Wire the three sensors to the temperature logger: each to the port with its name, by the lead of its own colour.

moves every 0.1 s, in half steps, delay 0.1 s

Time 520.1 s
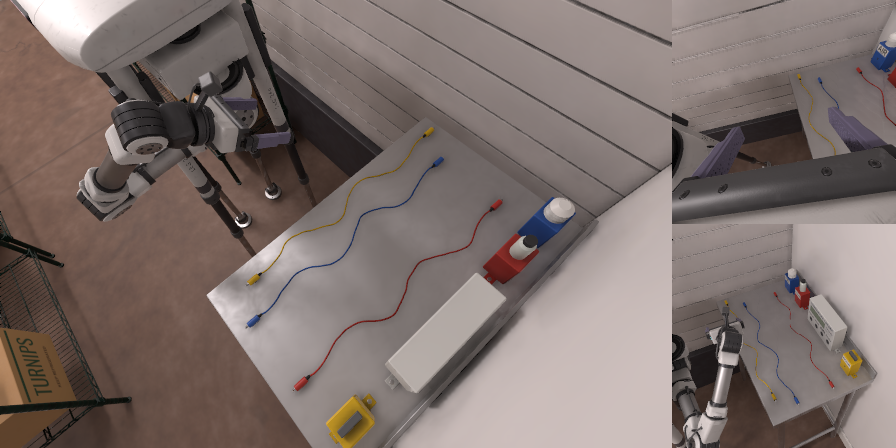C564 R458624370566555550562496422110e354655347

B501527500
B501522500
B501516500
B500510500
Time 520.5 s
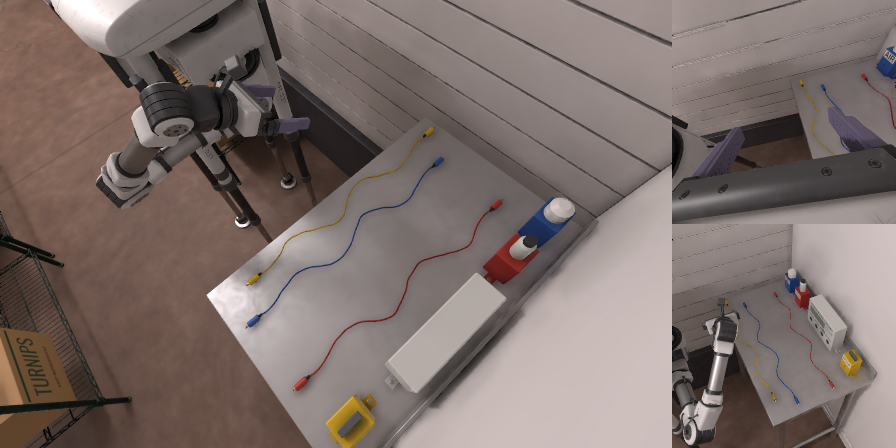C564 R466624378566555550562497422110e364655356

hold
hold
hold
hold
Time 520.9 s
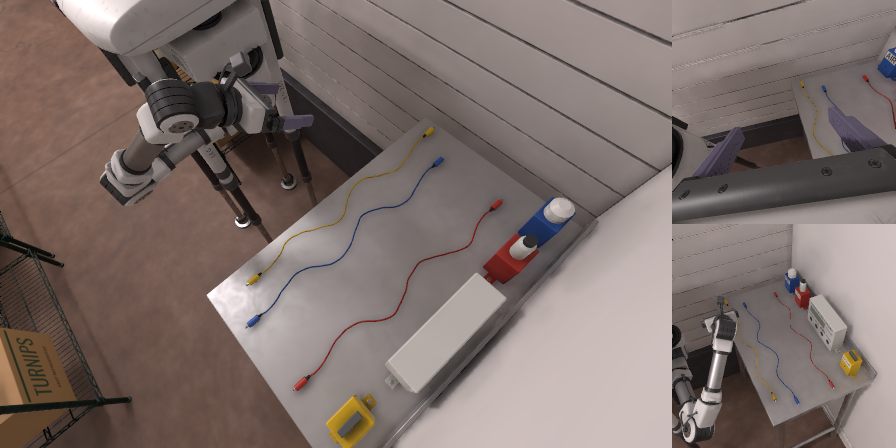C564 R467624378566555550562497422110e364655356

hold
R518508495500500500491
R537518487499500502482
R557528483
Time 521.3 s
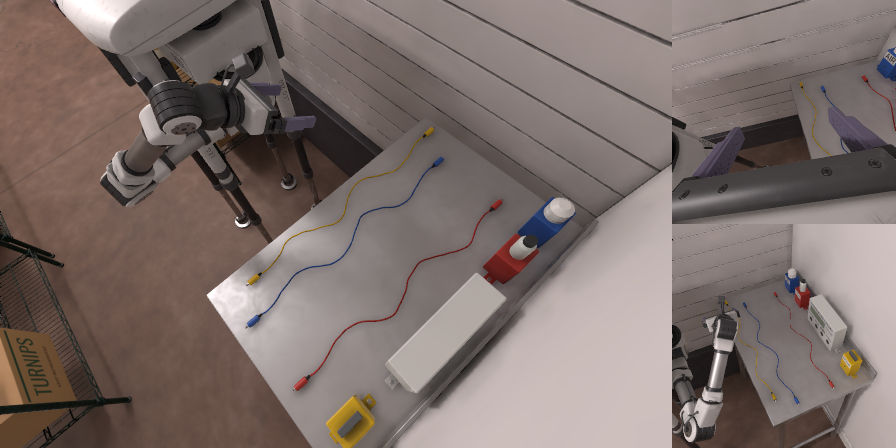C564 R470626377566556550562497422110e366654355

R569532478499500502473
R580538475499500502500
R589544471498500501483e551484460
R594548468497500503500e555482459
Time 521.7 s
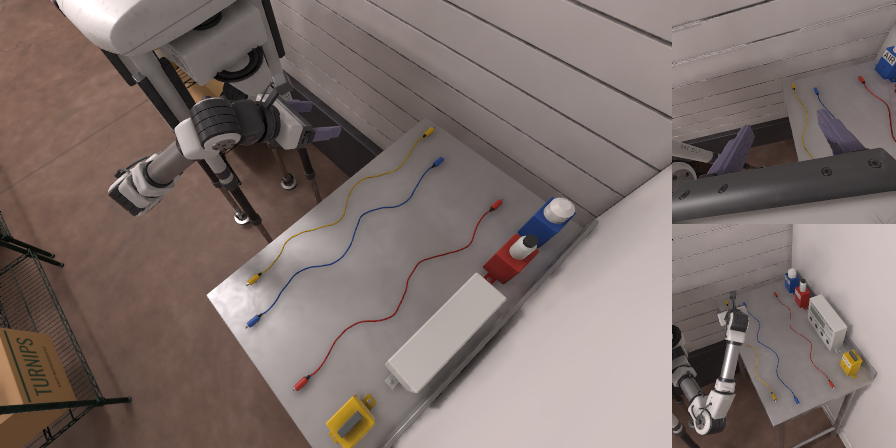C564 R486633372565557551563497422075e375653347

R594548468497500503491e559488459
R594550470e567488461
R594550470499500502491
R594552470499500502500
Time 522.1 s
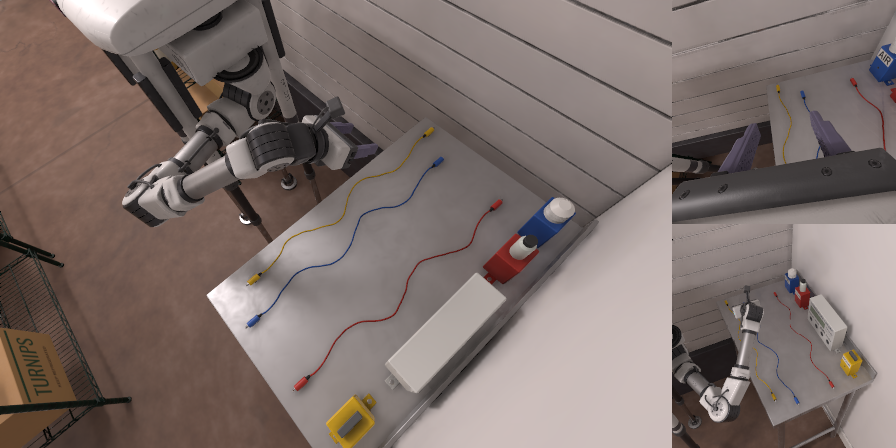C564 R505643366563558551564498423057e389650339

R594552468497500503491
R594552470
R594554470498502501492
R594554470499502502500
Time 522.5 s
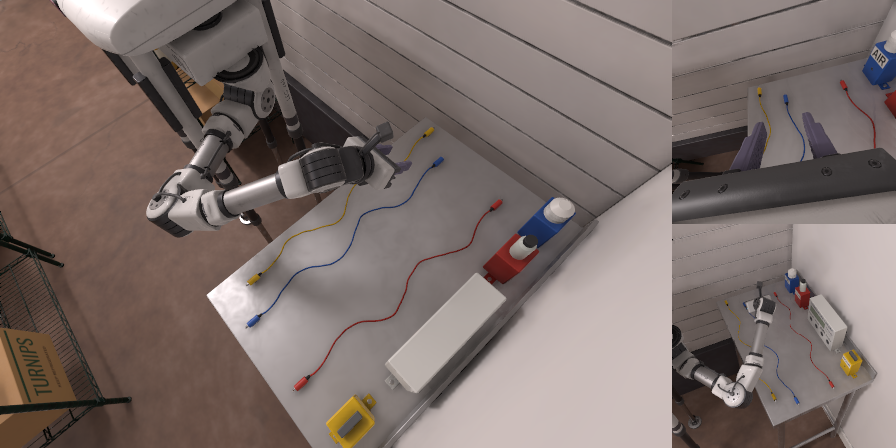C564 R525653360562560551564499423040e404651332

R592556470497500503500
R591556472
R591556473498500501500
R590558475499500502500
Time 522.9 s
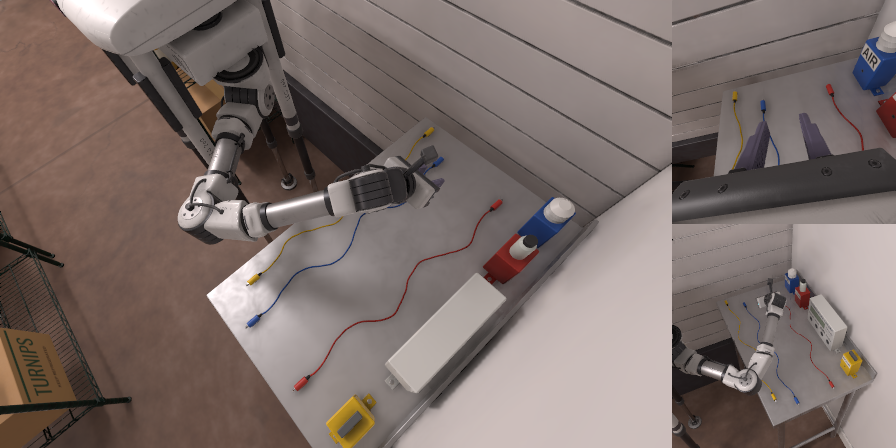C564 R543664355561561550564499424040e421653329

R590560475499500504500
R589560477
R587560479498502501500
R580560483498502501500
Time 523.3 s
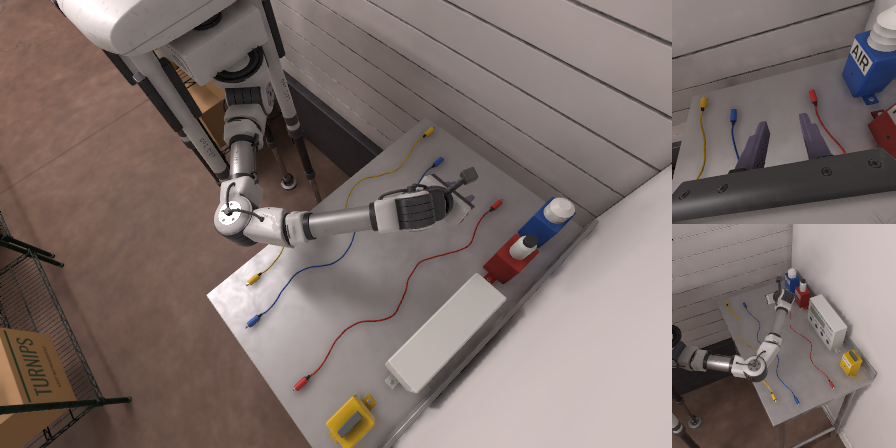C564 R562677350559563551565500424040e439657329

R570556488
R555548495
R539538501
R520522502
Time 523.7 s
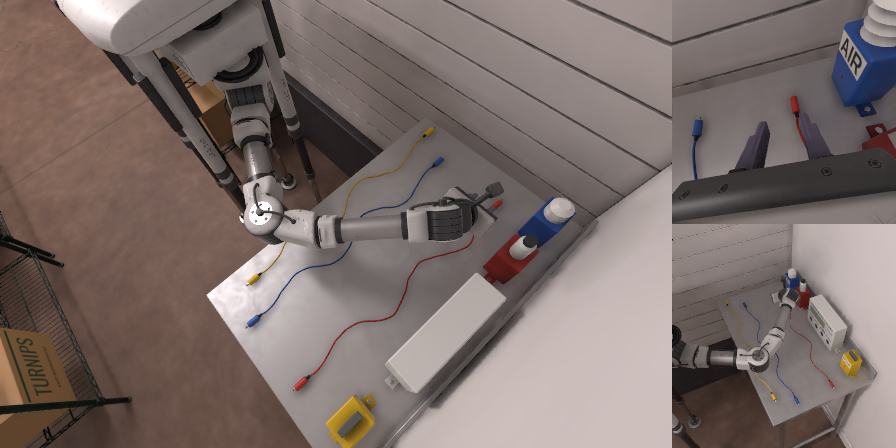C564 R574687349559563550565500424040e450661331

R508508500
hold
R500500500
R502500501
R515504506
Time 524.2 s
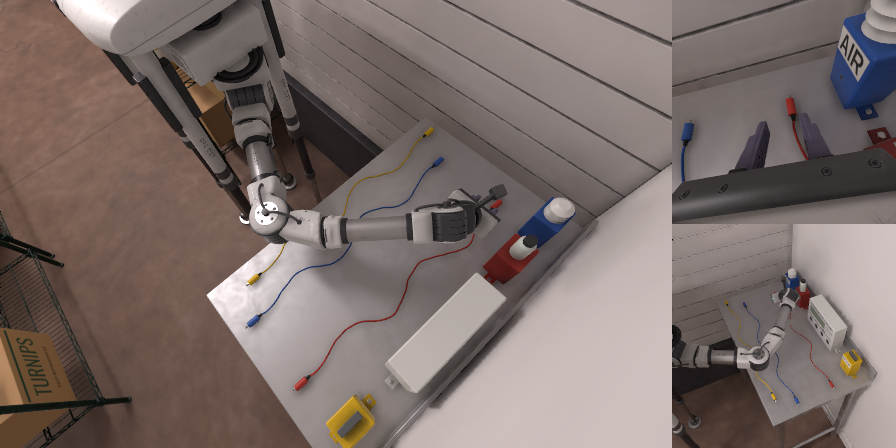C564 R575688349559563550564500423040e451662331

R528510512
R537520515
R539524515
R532528513
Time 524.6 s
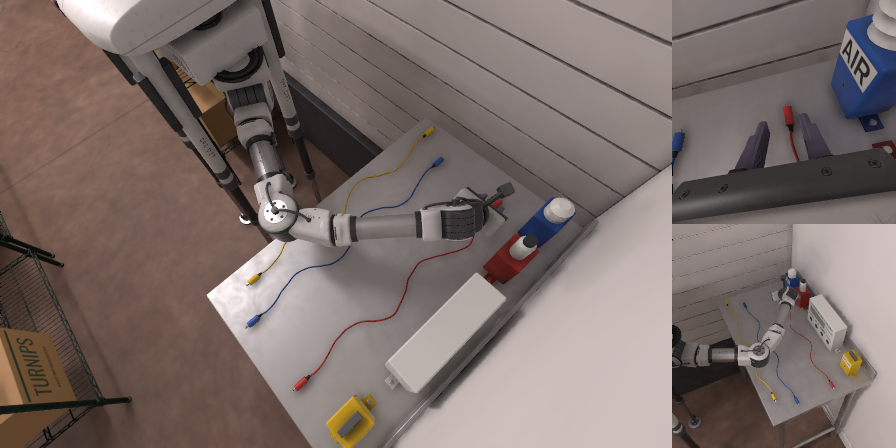C564 R582691352559563550564500423040e458663333

R522528510e517504507
R511524505e505504504
R505516504
R502510501
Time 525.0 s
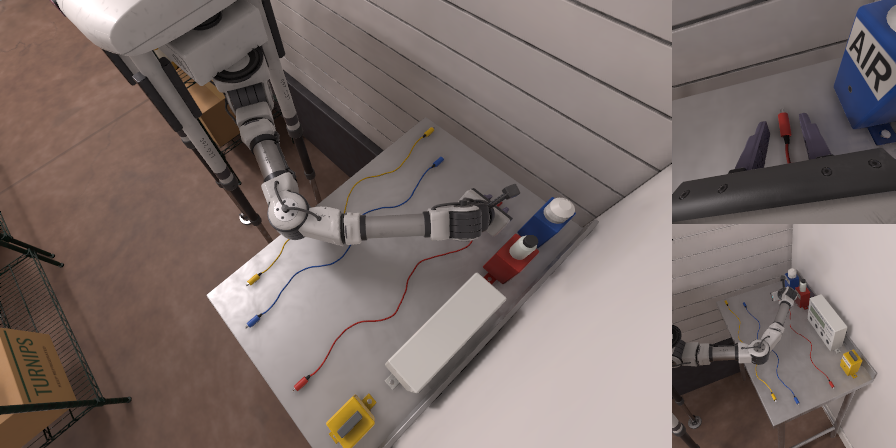C564 R585696353559563550564500423040e460664334

hold
R500500500
R499500502500500500460
hold
R500500500
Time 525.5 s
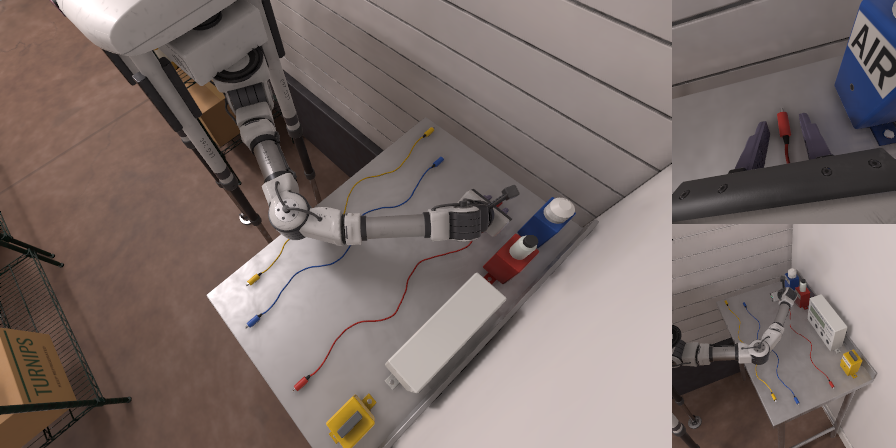C564 R585696354559563550564500423040e461665335

hold
hold
hold
hold
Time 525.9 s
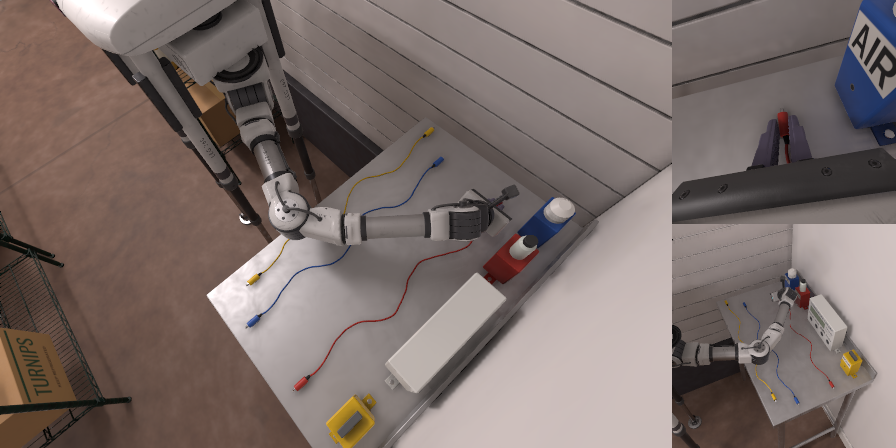C564 R585696354559563550564500423013e461665335

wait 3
R500484500500506500500
R501470498500512500500
R499464498498520499500
R497468495498526499500
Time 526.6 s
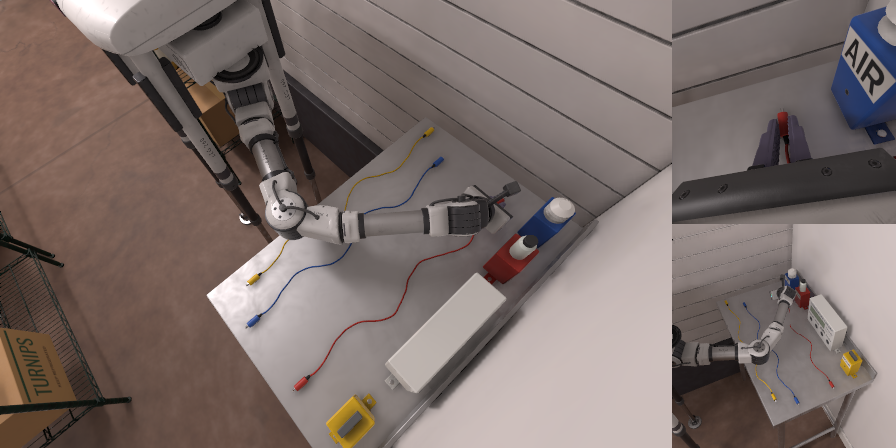C564 R585692353563564545558500419013e458661333

R496464493500532500500
R494462490500536500500
R492462492501538498500
R488462490499540498500
